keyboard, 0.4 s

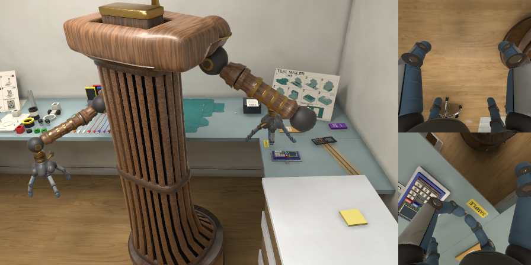R 373 1050 1594, 0 100 1, 9 -1 100, 7, tips 0 -13 163, 137 0 164, 0 14 163, -134 0 167. L -909 1204 1450, 0 100 0, 75 0 66, 195, tips 0 110 179, 110 0 179, 0 -110 179, -110 0 179. Base. Camera 1866, -2 52 85, 100 4 0

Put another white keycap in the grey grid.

R> d33 s84 q1 x4
